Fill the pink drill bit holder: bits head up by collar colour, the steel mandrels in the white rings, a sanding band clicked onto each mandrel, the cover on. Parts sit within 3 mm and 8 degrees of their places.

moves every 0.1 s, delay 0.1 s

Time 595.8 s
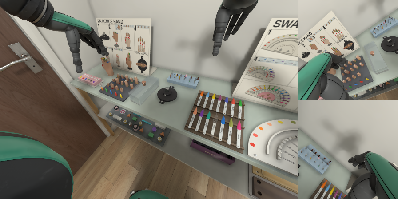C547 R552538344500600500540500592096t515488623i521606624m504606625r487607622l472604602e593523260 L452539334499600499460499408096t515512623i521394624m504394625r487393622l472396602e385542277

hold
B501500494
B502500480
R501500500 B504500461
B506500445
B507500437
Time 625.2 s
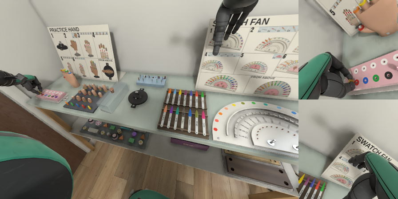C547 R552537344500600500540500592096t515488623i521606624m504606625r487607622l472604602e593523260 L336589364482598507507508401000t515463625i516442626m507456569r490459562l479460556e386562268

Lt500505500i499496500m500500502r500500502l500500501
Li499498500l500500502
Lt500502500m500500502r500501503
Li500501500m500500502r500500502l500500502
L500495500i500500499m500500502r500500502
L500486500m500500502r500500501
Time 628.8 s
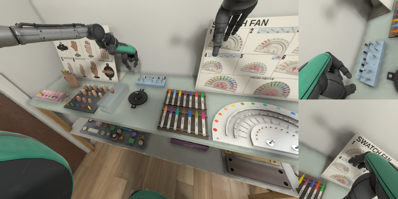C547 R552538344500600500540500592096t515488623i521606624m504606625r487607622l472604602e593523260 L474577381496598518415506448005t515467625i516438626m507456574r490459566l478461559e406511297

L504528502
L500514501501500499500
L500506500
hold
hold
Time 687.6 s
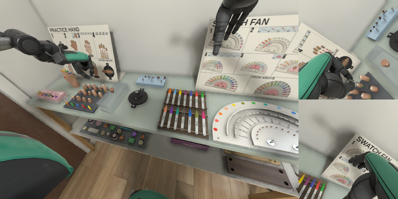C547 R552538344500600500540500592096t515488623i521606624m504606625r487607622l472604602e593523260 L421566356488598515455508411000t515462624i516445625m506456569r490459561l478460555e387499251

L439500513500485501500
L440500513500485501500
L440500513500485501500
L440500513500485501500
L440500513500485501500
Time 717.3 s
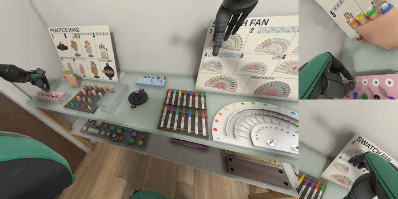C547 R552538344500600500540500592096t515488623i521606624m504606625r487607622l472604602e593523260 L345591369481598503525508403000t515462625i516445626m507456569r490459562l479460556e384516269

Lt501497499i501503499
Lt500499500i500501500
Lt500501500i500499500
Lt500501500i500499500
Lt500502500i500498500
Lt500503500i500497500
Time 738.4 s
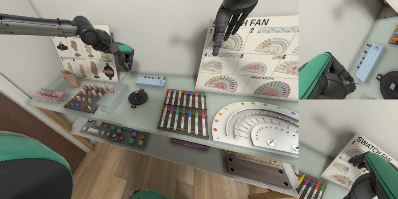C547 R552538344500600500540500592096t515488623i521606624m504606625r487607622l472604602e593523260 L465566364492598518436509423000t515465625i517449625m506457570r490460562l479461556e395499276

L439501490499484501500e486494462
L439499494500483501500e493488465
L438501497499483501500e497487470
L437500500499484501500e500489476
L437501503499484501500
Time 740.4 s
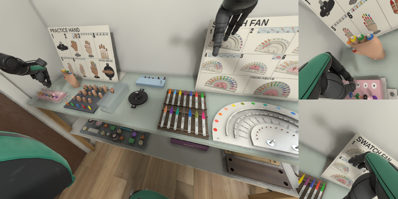C547 R552538344500600500540500592096t515488623i521606624m504606625r487607622l472604602e593523260 L357583366482598503525507403000t515465625i517449625m506457570r490460562l479461556e386506264

hold
hold
hold
hold
L500501500
L499502500
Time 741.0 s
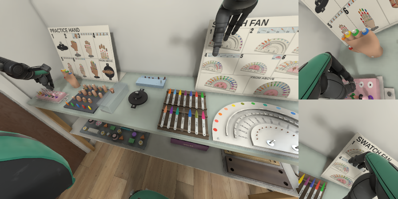C547 R552538344500600500540500592096t515488623i521606624m504606625r487607622l472604602e593523260 L357586366481598503524508403000t515465625i517449625m506457570r490460562l479461556e386506265

L499503500
L499503501
L500503500
L500503500
L500503499
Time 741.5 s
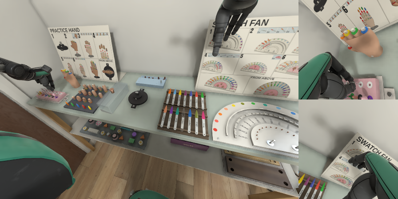C547 R552538344500600500540500592096t515488623i521606624m504606625r487607622l472604602e593523260 L357587366481598503524508403000t515465625i517449625m506457570r490460562l479461556e386507265

L500504500
L500505500
L500506500
L500505500
L500504500
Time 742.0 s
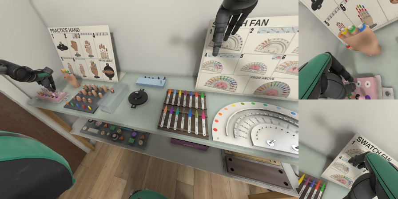C547 R552538344500600500540500592096t515488623i521606624m504606625r487607622l472604602e593523260 L357590366481598503525508403000t515465625i517449625m506457570r490460562l479461556e386508266

L500503500
hold
hold
hold
Lt500497499
Lt500499500i500499500
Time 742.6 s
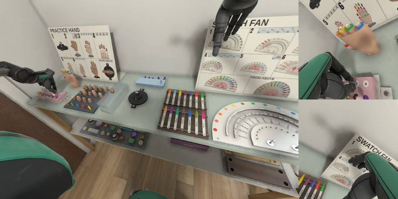C547 R552538344500600500540500592096t515488623i521606624m504606625r487607622l472604602e593523260 L357591366481598503524508403000t515465625i517449625m506457570r490460562l479461556e386508267

Lt500501500
Lt500501500i499497501
Lt500502500i499496501
Lt500502499i499495501
Lt500505499i498490500m500500502r500500501l500500501
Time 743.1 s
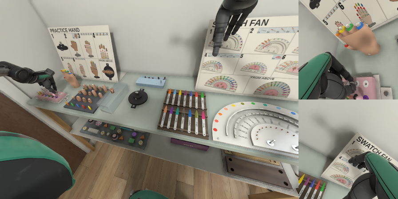C547 R552538344500600500540500592096t515488623i521606624m504606625r487607622l472604602e593523260 L357591366481598503524508403001t515468625i516447626m506457570r490460562l479461556e386508267

Lt500503499m500500503r500500502l500500502
Lt501500500i499491500m500500503
Lt500497500i500498499m500500502r500500502l500500502
L500495499i500499499
L500486499t500498500m500500501r500500501
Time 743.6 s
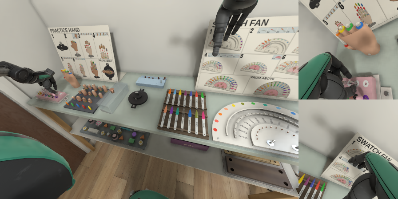C547 R552538344500600500540500592096t515488623i521606624m504606625r487607622l472604602e593523260 L357591366481598503524508403007t515469624i516439626m506457573r490460565l478461559e386508266

L502472499500501500500i500499500
L507459499500505500500
L517454497500508500500
L530457494500510500500
L542467491500511500500
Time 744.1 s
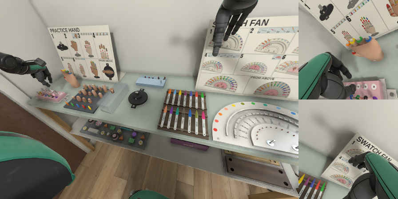C547 R552538344500600500540500592096t515488623i521606624m504606625r487607622l472604602e593523260 L362575366481598505517508402006t515468624i516439625m506457574r490460565l478461559e386502259

L552479490500512500500e507482484
L556490490500513500500e508484488
L558496490499513500500
L558499490499513499500
L558499489500513499500
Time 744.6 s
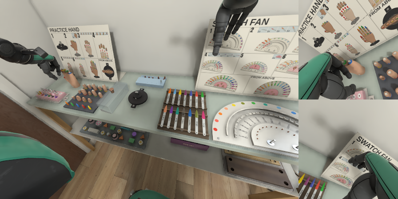C547 R552538344500600500540500592096t515488623i521606624m504606625r487607622l472604602e593523260 L388566361482598508496508400006t515468624i516439625m506457574r490460565l478461559e389494252

L558499489500514499500
L559499489500515499500e502496500
L559500491499515499500
L558500492499514500500
L558500494500514500500
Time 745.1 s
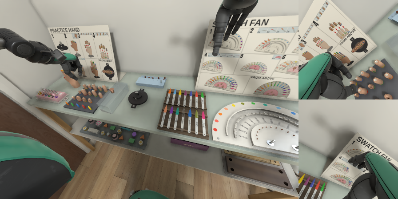C547 R552538344500600500540500592096t515488623i521606624m504606625r487607622l472604602e593523260 L417566357485598512472508404006t515468624i516439625m506457574r490460565l478461559e391493253

L558500496500515499500
L558500498500515499500e500508521
L558500500500515499500e502509527
L558500503500515500500e504511532
L558500506500515499500e505514536
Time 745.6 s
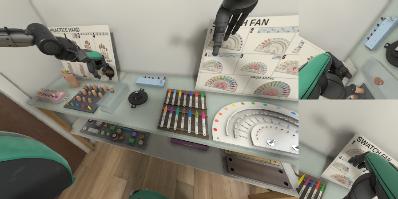C547 R552538344500600500540500592096t515488623i521606624m504606625r487607622l472604602e593523260 L446566356488598515449507414006t515468624i516439625m506457574r490460565l478461559e391496265

L558501508500514499500e511512539
L557500511500514499500e518505540
L556500513500514499500e527497539
L556499516501513499500
L556501517501513499500
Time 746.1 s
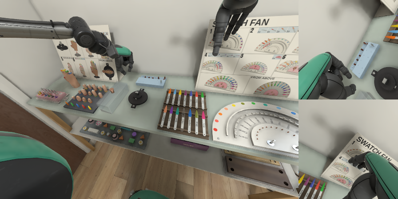C547 R552538344500600500540500592096t515488623i521606624m504606625r487607622l472604602e593523260 L475567362492598517430507429006t515468624i516439625m506457574r490460565l478461559e402497284

L557502518501513499500
L555508517501512499500
L553516516501511499500
L544527514501511499500e533518530
L532537511501510499500e522526526
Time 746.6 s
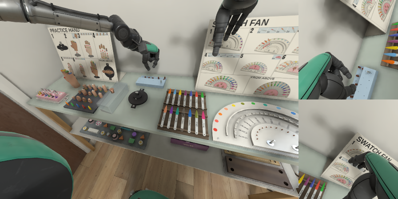C547 R552538344500600500540500592096t515488623i521606624m504606625r487607622l472604602e593523260 L502571370496598518417507445006t515468624i516439625m506457574r490460565l478461559e422499301

L517539507500507499500e513525519
L507532503e508515511
L502520501
L500508500
hold
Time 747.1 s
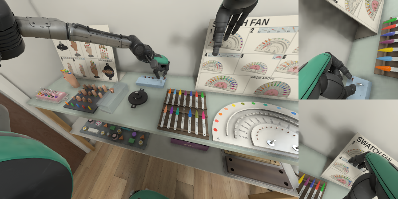C547 R552538344500600500540500592096t515488623i521606624m504606625r487607622l472604602e593523260 L509586373498598518413507452006t515468624i516439625m506457574r490460565l478461559e426506307

hold
hold
hold
hold
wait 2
L498504499
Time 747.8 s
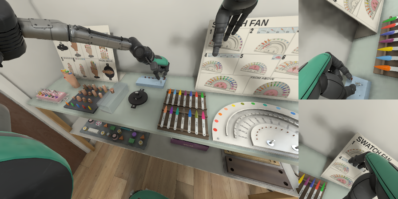C547 R552538344500600500540500592096t515488623i521606624m504606625r487607622l472604602e593523260 L508586373498598519413507452006t515468624i516439625m506457574r490460565l478461559e426506307

L498508498e497505501
L498511498e497508502
L499511499e498509503
L500510499
L500506500
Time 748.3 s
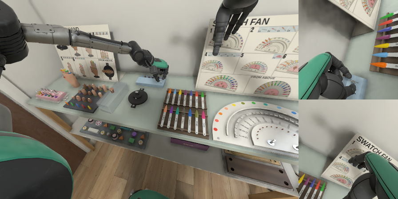C547 R552538344500600500540500592096t515488623i521606624m504606625r487607622l472604602e593523260 L508591372498598519413508452006t515468624i516439625m506457574r490460565l478461559e425509308

hold
hold
hold
Lt500496500i500504500
hold
Lt500496500i500504500
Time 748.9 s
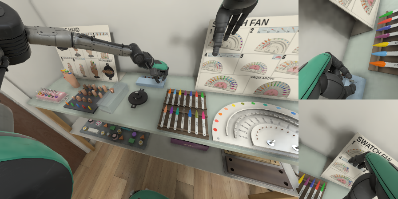C547 R552538344500600500540500592096t515488623i521606624m504606625r487607622l472604602e593523260 L508592372498598519413507452002t515465624i516441625m506457574r490460565l478461559e425509308

Lt500496500i501504500
Lt500496500i501504500
Lt500496500i501504500
Lt500499499i500502499
Lt500497499i500503499m500500498r500500499l501500499
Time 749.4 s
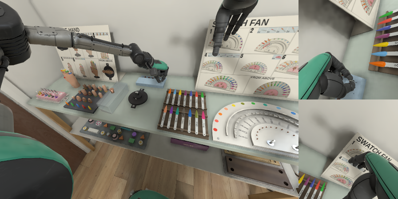C547 R552538344500600500540500592096t515488623i521606624m504606625r487607622l472604602e593523260 L508592372498598519413507452000t515462625i517444626m506457574r490460565l478461559e425509308

Lt500495499i500505499m500500497r500500498l501500498
L500497499m500500497r500500497
L500495499m500500497l500500498
L500493500
L500494500
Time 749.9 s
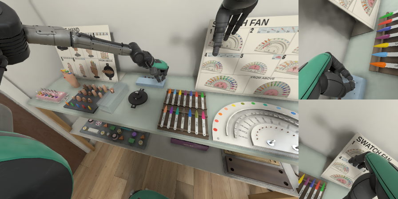C547 R552538344500600500540500592096t515488623i521606624m504606625r487607622l472604602e593523260 L508590372498598519413507452000t515462625i516445626m506456570r490460563l479461556e425509308

hold
Lr499499499
L500499500
hold
L500498500
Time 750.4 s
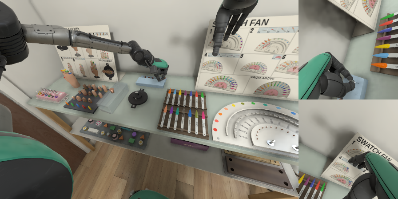C547 R552538344500600500540500592096t515488623i521606624m504606625r487607622l472604602e593523260 L508589372498598519413507452000t515462625i516445626m506456570r490459562l479461556e425509307

L500490499
L499479499
L496465499501497500500
L490456497500494500500
L477456493500491500500
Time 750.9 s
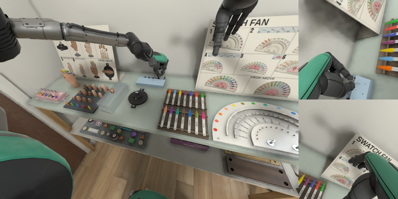C547 R552538344500600500540500592096t515488623i521606624m504606625r487607622l472604602e593523260 L506577372498598519415508449000t515462625i516445626m506456570r490459562l479461556e421504304

L462464489500490500500
L450477487500488500500
L444487486499487500500
L441495486499486500500
L441498487499485501500
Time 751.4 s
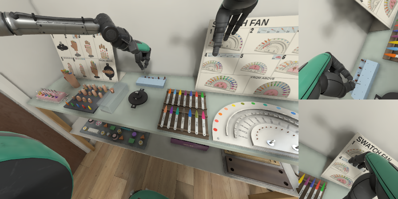C547 R552538344500600500540500592096t515488623i521606624m504606625r487607622l472604602e593523260 L482566365495598519427509432000t515462625i516445626m506456570r490459562l479461556e401506290

L441500490499485501500
L440500492499485501500
L444502494499485501500
L450502496499486501500e491597488
L449503498499486501500e502578487
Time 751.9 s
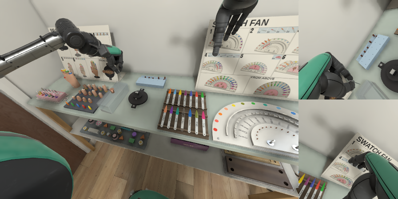C547 R552538344500600500540500592096t515488623i521606624m504606625r487607622l472604602e593523260 L456565361492598517446510417000t515462625i516445626m506456570r490459562l479461556e386543278

L442503499499484502500e504554483
L439502499499483502500
L438501501499483502500
L438502502499483502500
L439502504499483502500
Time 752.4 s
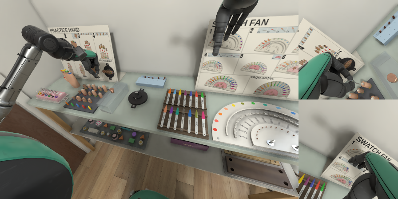C547 R552538344500600500540500592096t515488623i521606624m504606625r487607622l472604602e593523260 L426566361487598513470509405000t515462625i516445626m506456570r490459562l479461556e388564270

L439502504499484501500
L439501504499484501500
L439501503500484501500
L439501503500484501500
L439502504500485501500
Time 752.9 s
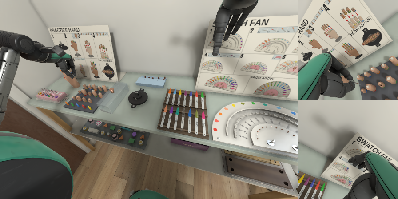C547 R552538344500600500540500592096t515488623i521606624m504606625r487607622l472604602e593523260 L396566363484598509497508400000t515462625i516445626m506456570r490459562l479461556e389568266

L439502504499486501500e496494497
L441507504500486501500
L443515503500487502500
L452527502500488502500
L466537502500490501500t502496498
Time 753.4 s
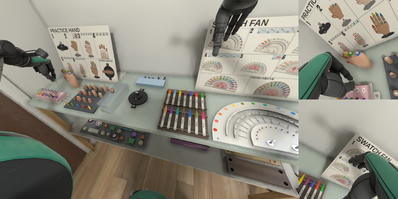C547 R552538344500600500540500592096t515488623i521606624m504606625r487607622l472604602e593523260 L369572364482598504519508402000t515462625i516445626m506456570r490459562l479461556e388568265

L481539501500494501500
L492532500500497501500
L498519500
hold
L500502500
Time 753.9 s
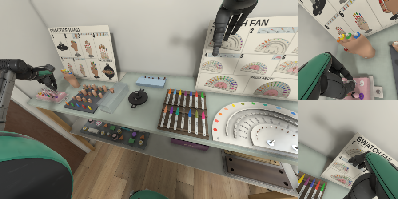C547 R552538344500600500540500592096t515488623i521606624m504606625r487607622l472604602e593523260 L364585364481598503525508404000t516462624i516445626m506456570r490459562l479461556e390572263

hold
hold
Lt500496499
hold
L501499500
L502499501
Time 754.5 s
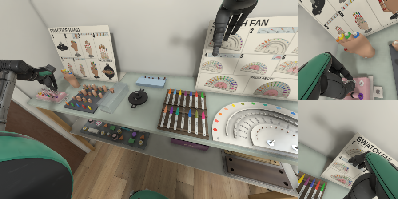C547 R552538344500600500540500592096t515488623i521606624m504606625r487607622l472604602e593523260 L364586364481598503525508403000t516462624i516445626m506456570r490459562l479461556e390572263

L502499502
L501501501
L500502500
L500503499
L500503500
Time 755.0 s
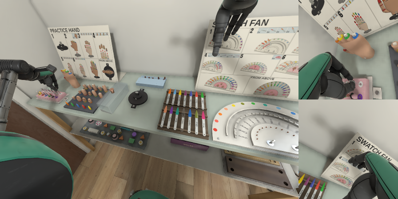C547 R552538344500600500540500592096t515488623i521606624m504606625r487607622l472604602e593523260 L364586365481598503525508403000t516462624i516445626m506456570r490459562l479461556e390572263

L500504500
L500505500
L500506499
L500505499
L500505500
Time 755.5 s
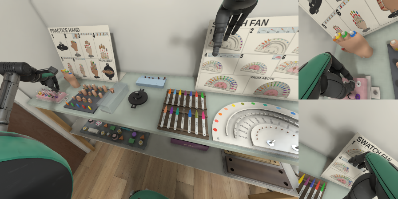C547 R552538344500600500540500592096t515488623i521606624m504606625r487607622l472604602e593523260 L364589365481598503525508404000t516462624i516445626m506456570r490459562l479461556e390573262

L500503500
hold
hold
Lt500497500i501503499
Lt500499500i500501500
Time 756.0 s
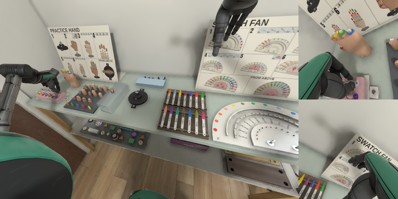C547 R552538344500600500540500592096t515488623i521606624m504606625r487607622l472604602e593523260 L364590365481598503525508403000t515462624i516445626m506456570r490459562l479461556e391574262

Lt500501500i500499500
Li499499500
Lt500502500i500498500
Lt500503500i499497500
Lt500504500i499494500m500500501r500500501l500500501
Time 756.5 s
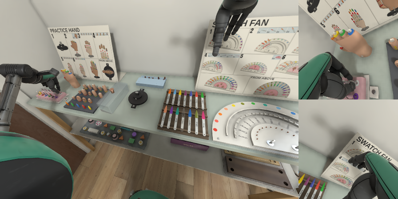C547 R552538344500600500540500592096t515488623i521606624m504606625r487607622l472604602e593523260 L364590365481598503525508403000t515464625i516443626m506456570r490459562l479461556e391574262

Lt500502500i500496500m500500502r500500502l500500502
Lm500500502
Li500499500m500500502r500500502l500500502
Li500500499m500500502r500500502
Lm500500502l501500501
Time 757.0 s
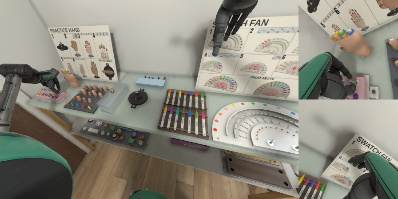C547 R552538344500600500540500592096t515488623i521606624m504606625r487607622l472604602e593523260 L364590365481598503525508403004t515467625i516439626m506456572r490459564l478461559e391574262

L500497500t500501500i500499500
L500489500r500501501
L501478499500502500500
L504462498500505500500
L510453494500508500500e492484506
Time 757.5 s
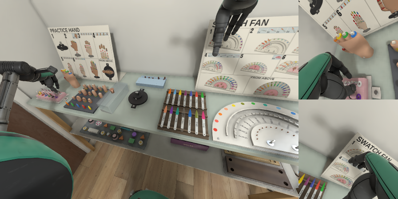C547 R552538344500600500540500592096t515488623i521606624m504606625r487607622l472604602e593523260 L365584365481598503523508403006t515468625i516439626m506456574r490460566l479461559e389571263

L521452488500509500500
L534463483500510500500
L546477482500511499500
L554491484499512499500
L559498491499513499500
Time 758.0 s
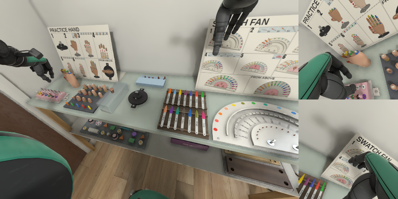C547 R552538344500600500540500592096t515488623i521606624m504606625r487607622l472604602e593523260 L380566358482598507507508401006t515468625i516439626m506456574r490460566l479461559e389570263

L561500499499513500500
L561500506500514500500e499493507
L561500509500514499500e497487511
L560500511500514499500
L560501513500514499500
